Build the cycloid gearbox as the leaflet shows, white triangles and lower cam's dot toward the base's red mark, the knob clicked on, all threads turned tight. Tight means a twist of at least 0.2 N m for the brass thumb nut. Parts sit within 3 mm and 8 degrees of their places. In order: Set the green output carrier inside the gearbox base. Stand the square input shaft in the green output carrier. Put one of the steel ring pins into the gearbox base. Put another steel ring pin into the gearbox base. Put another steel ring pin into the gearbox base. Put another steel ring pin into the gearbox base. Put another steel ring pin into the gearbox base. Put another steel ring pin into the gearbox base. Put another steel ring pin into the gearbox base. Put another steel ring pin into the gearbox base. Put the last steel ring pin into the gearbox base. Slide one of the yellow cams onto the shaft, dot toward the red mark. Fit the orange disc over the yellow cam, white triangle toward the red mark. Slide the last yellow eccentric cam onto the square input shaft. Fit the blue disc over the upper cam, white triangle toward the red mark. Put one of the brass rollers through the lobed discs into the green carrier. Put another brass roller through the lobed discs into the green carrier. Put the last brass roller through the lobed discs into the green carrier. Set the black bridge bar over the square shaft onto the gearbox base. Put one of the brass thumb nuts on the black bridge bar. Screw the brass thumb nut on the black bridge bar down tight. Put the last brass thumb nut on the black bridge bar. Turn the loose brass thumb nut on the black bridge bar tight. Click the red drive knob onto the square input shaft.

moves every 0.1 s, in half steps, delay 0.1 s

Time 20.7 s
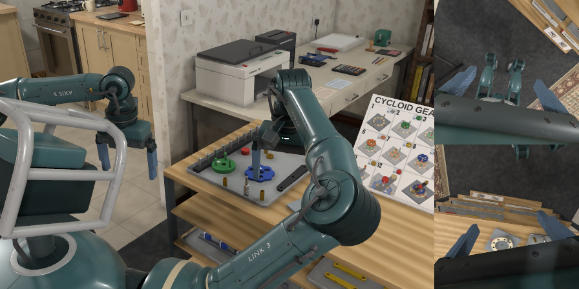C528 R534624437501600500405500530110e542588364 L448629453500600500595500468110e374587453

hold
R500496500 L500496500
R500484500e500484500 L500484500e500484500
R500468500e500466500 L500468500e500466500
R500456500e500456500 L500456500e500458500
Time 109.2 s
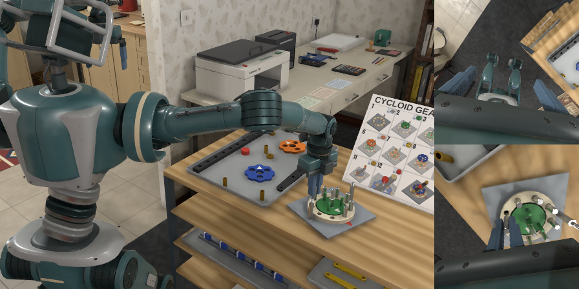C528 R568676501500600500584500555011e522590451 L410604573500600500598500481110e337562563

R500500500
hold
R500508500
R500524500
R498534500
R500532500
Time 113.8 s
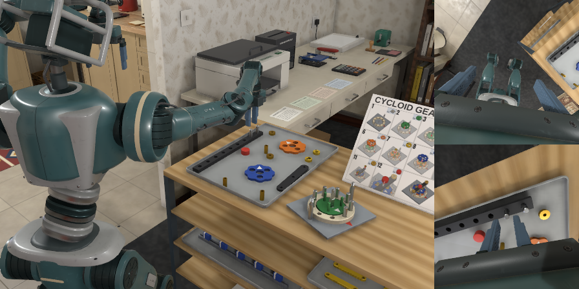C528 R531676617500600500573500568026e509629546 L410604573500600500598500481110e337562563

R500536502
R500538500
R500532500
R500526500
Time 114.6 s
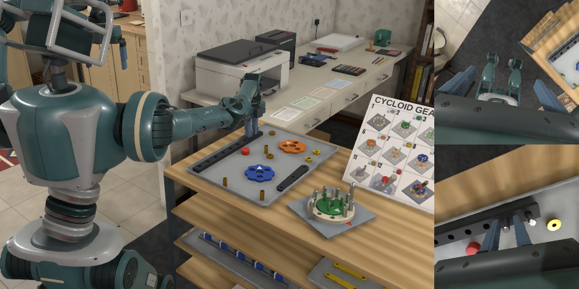C528 R531688617500600500573500568021e507633546 L410604573500600500598500481110e337562563

hold
hold
R500500500
R500496500
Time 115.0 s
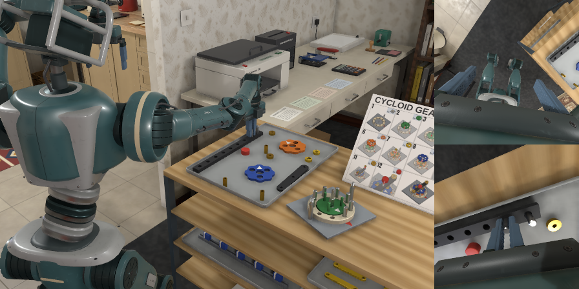C528 R531688617500600500573500568011e507633546 L410604573500600500598500481110e337562563

R500478500
R502458496
R508448474500496500500
R519450446500492502500
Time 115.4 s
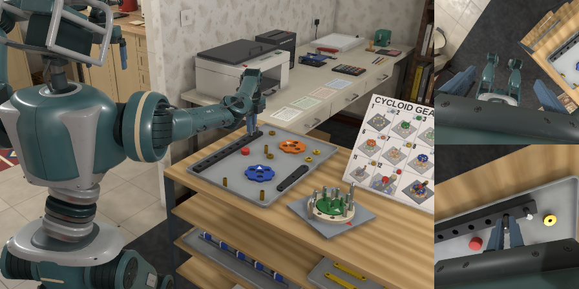C528 R531681616500600500573500569011e508632545 L410604573500600500598500481110e337562563

R530462413500488502500
R536476387500486502500
R540486377498486502500
R540492375498486502500
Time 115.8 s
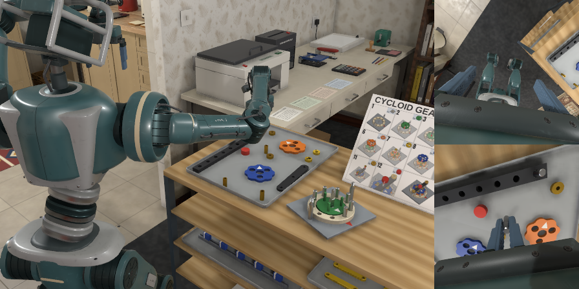C528 R539673592501600501565499576011e528635520 L410604573500600500598500481110e337562563

R540494375498484502500
R542492373498484502500
R542492375500484502500
R540492373500484502500
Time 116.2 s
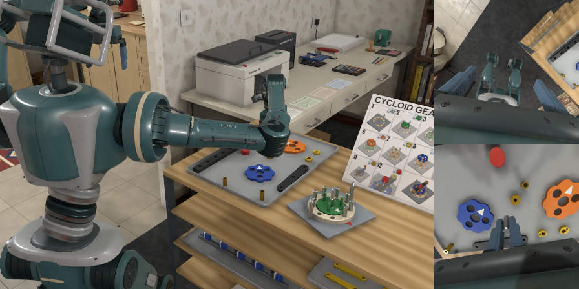C528 R548672565501600500555499583011e536627491 L410604573500600500598500481110e337562563

R540492375500486502500
R542490375498486502500
R542490377498484500500
R540490377500484500500
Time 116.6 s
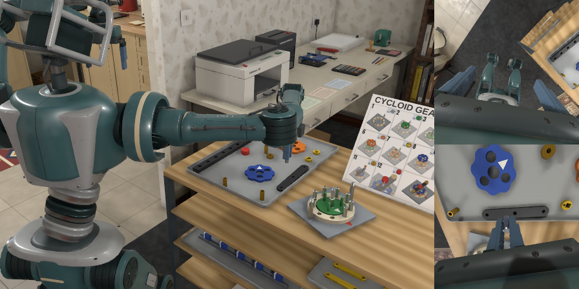C528 R557670537500600500545500589011e533603467 L410604573500600500598500481110e337562563

R540490375500484500500e457428427
R542490377500486500500e457452433
R540492377500486502500
R538494381498484500500
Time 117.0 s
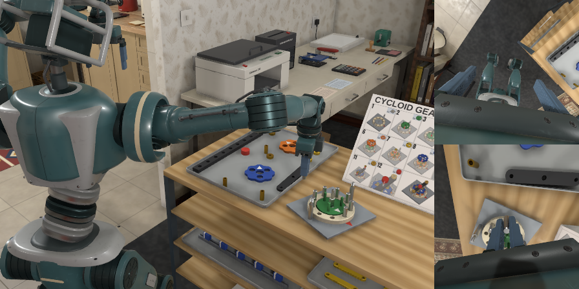C528 R566669510500600501534499594011e524590452 L410604573500600500598500481110e337562563

R534502399498486500500
R525512422500490500500
R515524456
R506532484498498500500
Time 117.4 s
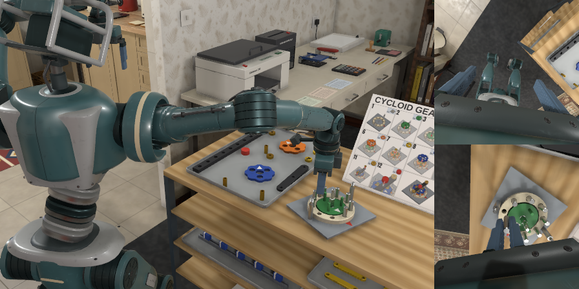C528 R571671492500600501527499596011e519589446 L410604573500600500598500481110e337562563

R502530496
R500522500
R498512500
hold
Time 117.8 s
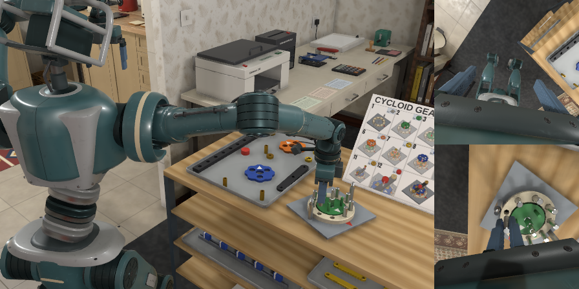C528 R571676492500600500526500596011e520590447 L410604573500600500598500481110e337562563

hold
hold
R500514502
R500530502
R500534500
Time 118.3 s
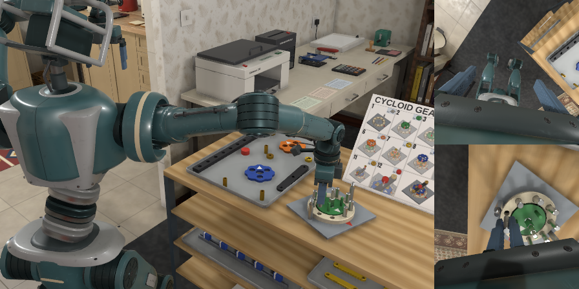C528 R571679492500600500526500596011e521591448 L410604573500600500598500481110e337562563

R500530500
R500526500
R500522500
R500514500
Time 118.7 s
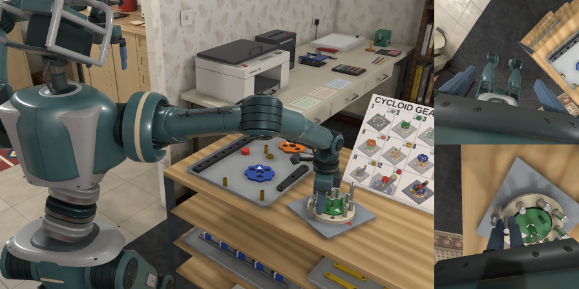C528 R571684492500600500527500596011e523593449 L410604573500600500598500481110e337562563

hold
hold
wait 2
R500500500500500500510
R500500500500500500509
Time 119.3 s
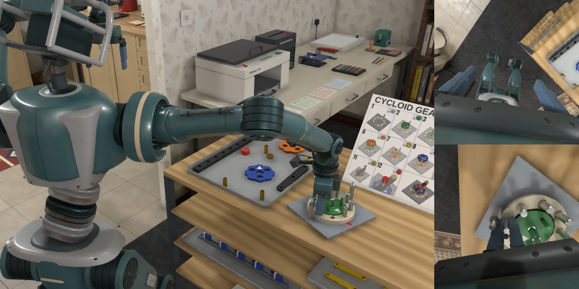C528 R571686492500600500527500596012e523593449 L410604573500600500598500481110e337562563

hold
hold
R500492500
R500476500
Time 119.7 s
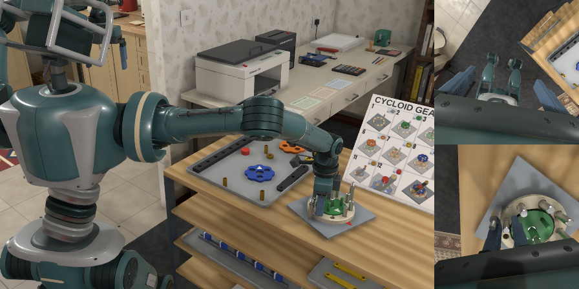C528 R571686492500600500527500596020e523593449 L410604573500600500598500481110e337562563

R500460500e488492486
R498448500
R500440500
R500436500
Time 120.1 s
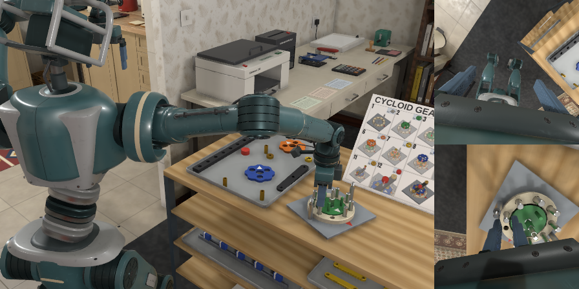C528 R571675492500600500526500596020e520590446 L410604573500600500598500481110e337562563

R500442500
R500458500
R500476502
R500490500
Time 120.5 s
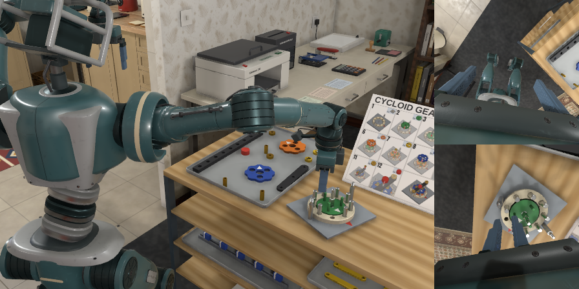C528 R571665492500600500526500596020e518587445 L410604573500600500598500481110e337562563

R502498500
hold
hold
B502498505
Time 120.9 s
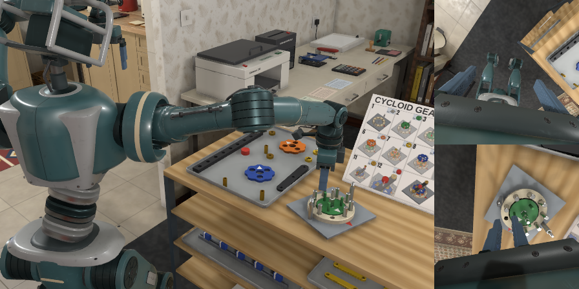C528 R571665492500600500526500596020e518587445 L410604573500600500598500481110e337562563

B507492519
B515485537
B520481548
B520480548
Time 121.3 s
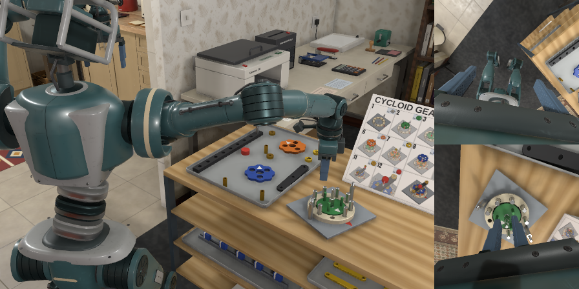C528 R575664509500600500519500598020e524587454 L408604577500600500599500489110e336562562

B516484539
B509492522
hold
hold
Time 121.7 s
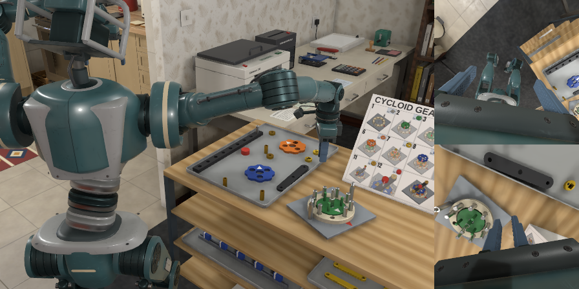C528 R579665531500600499509501600020e534587475 L406604582499600500600501499110e336562560

hold
hold
hold
hold
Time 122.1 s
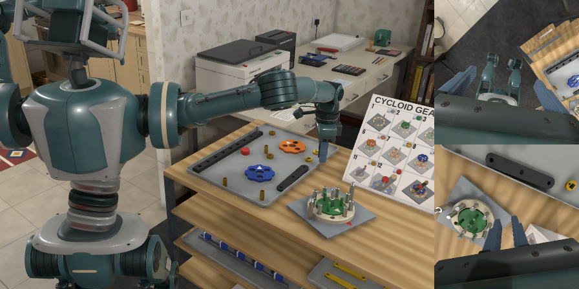C528 R579665530500600500509500600020e534587475 L406604582500600500600500498110e335562560

R498500504
R492502520500504500500
R481504544500508500506
R469506571500510500500
R458508595500514500500
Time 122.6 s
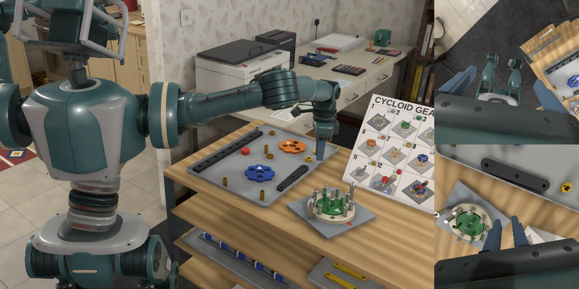C528 R576665537500600500514500599026e536588479 L406604582500600500600500498110e336562560

R454510609500518500500
R450510613500518500500
R450510617502518500500
R450510617502518500500
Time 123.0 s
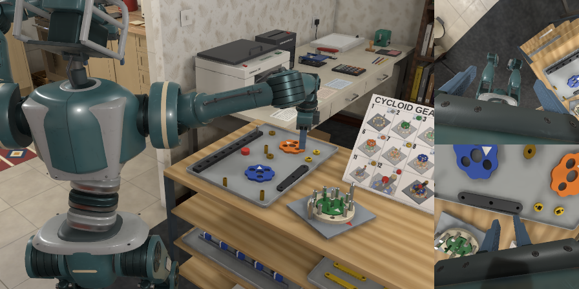C528 R567667558500600500524500597026e542593490 L406604582499600500600501498110e336562560

R448510615500518500500
R450510615500518500500
R450510617500518498500e494638614
R450510617500518498500e470618623
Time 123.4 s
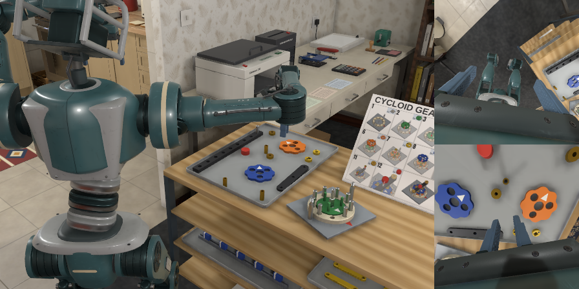C528 R556669584499600500538500593026e547616510 L406604582500600500600501498110e336562560

R448506621502518498500e456580627
R448510617502518498500e446548623
R452508609502516498500
R458512593500512498500
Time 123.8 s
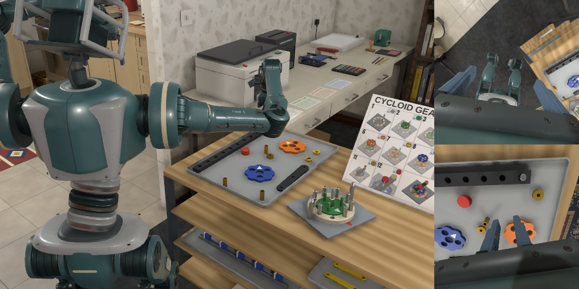C528 R543671613499600500553501585026e535636543 L406604582499600500600501498110e336562560

R473520566500508498500
R485522538502506498500
R496514516
hold
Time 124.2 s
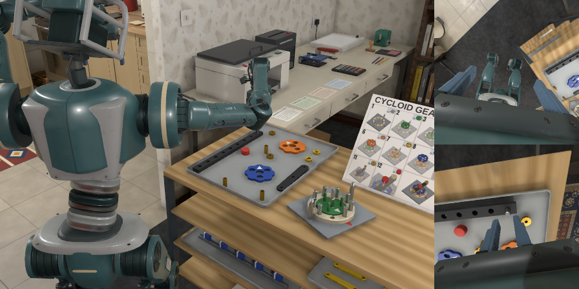C528 R538675625499600499558501581026e528636552 L406604582500600500600500498110e335562560

R502500502
hold
hold
R500514498
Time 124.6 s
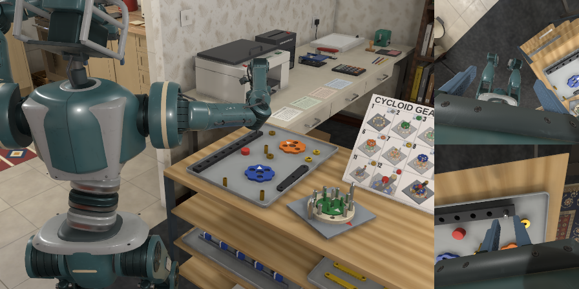C528 R538675625500600500558500581026e528636553 L406604582500600500600500498110e336562560

R500528498
R500536498
R500536498
R500532500
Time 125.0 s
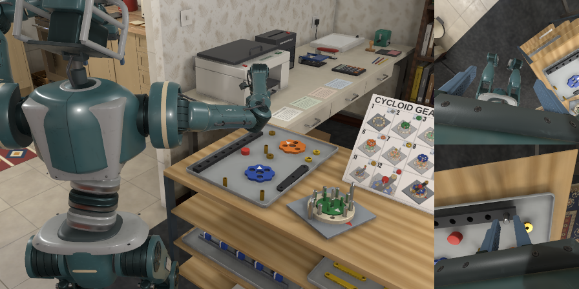C528 R538682625500600500558500581026e528639552 L406604582500600500600500498110e335562560

R500528500
R500520500
R500512500500500500474
R500506500
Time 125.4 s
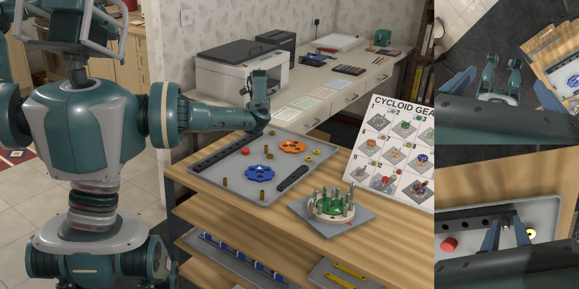C528 R538687625500600500558500581026e528640551 L406604582500600500600500498110e335562560

hold
hold
hold
hold
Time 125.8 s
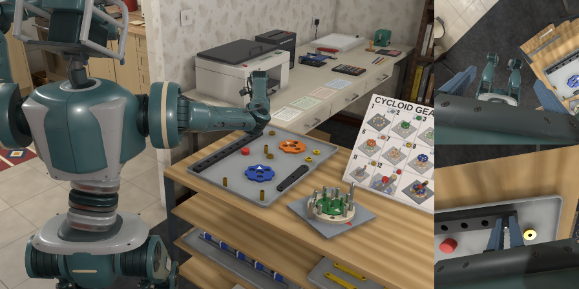C528 R538687625500600500558500581011e528641551 L406604582500600500600500498110e336562560

R500496500
R500478500
R502460496
R508452472
R517452442500502500500
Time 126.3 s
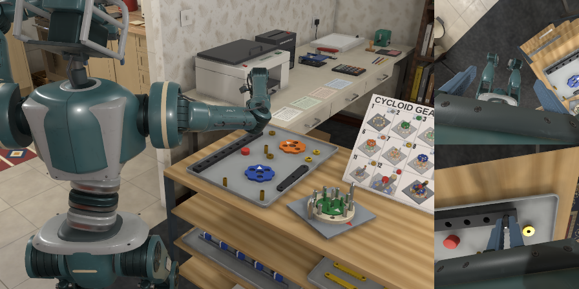C528 R538683625500600500558500581011e528639551 L406604582500600500600500498110e336562560

R528464410500504500500
R536474387500504502500
R540480377500504502500
R540484375498504502500
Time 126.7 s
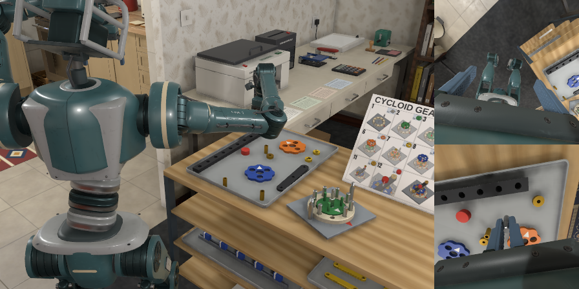C528 R545674603501600501560499580011e543631525 L406604582500600500600500498110e336562560

R536484381498504502500
R534482389498504502500e508352392
R534482387500504502500e486356406
R538482379500506502500e470376407
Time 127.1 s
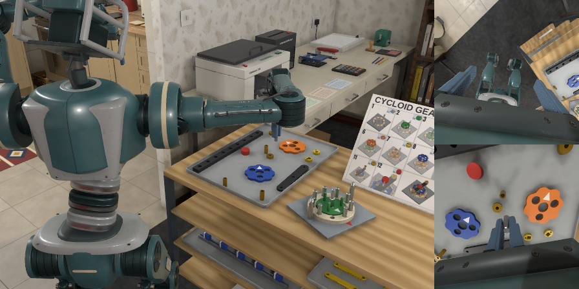C528 R552671577501600500562500579011e545602501 L406604582500600500600500498110e335562560

R540482375e460404411
R540484373500504500500e456428415
R538484375500504500500
R538482375498504500500
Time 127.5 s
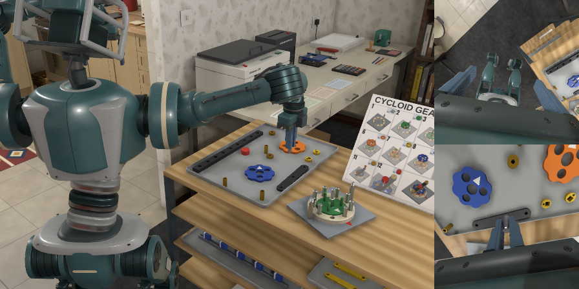C528 R561667550500600501565499576011e535584481 L406604582500600500600500498110e336562560

R538484377498504500500
R538484377498504500500
R538484377498504500500
R538482377498504500500
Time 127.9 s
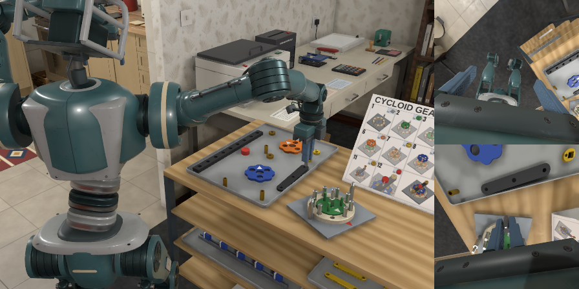C528 R569664522500600500567500574011e525579466 L406604582500600500600500498110e335562560

R538488377500504500500e463510445
R538498379500504500500e469512455
R532520399498504500500e484510476
R521542426e498518486
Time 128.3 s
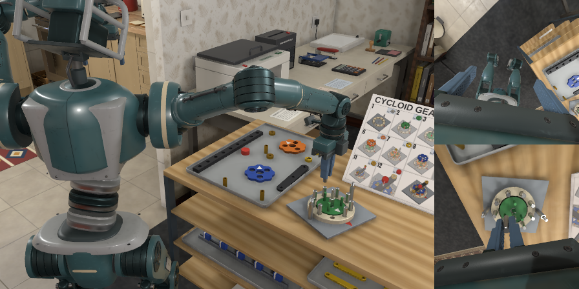C528 R577663495500600501569499572011e518581457 L406604582500600500600500498110e335562560

R513552460e508522494
R506548486
R500536498
R500526500
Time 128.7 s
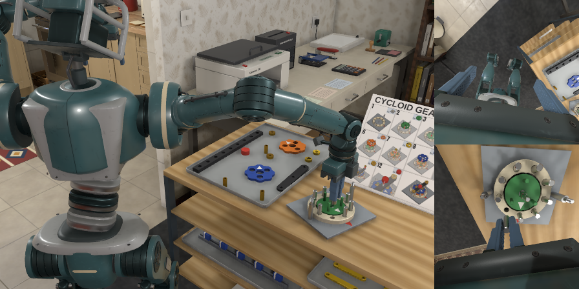C528 R580673487500600500570500572011e520586456 L406604582500600500600500498110e336562560

R500514502
R500504500
hold
hold
